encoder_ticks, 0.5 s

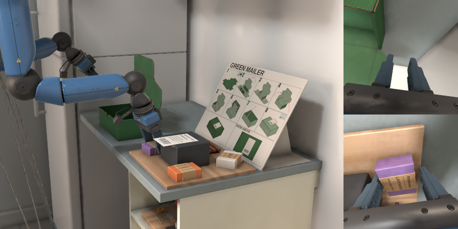R joints 12 -4 99 5 -77 -17, 471 -279 874, 31 2 -95, -8 100 0, 71. L joints -7 -23 130 -5 -67 8, 428 190 999, 64 0 -77, 0 100 0, 30. Torso joints 798. Base. Camera -56 -1518 1350, 41 87 -27, 90 -43 0
2186,2000,3173,2107,1168,1853,71,1966,1786,3525,1990,1284,2135,30,798,0,0,2048

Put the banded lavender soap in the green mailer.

2186,2000,3172,2107,1169,1853,52,1966,1786,3525,1989,1284,2136,30,798,0,0,2048
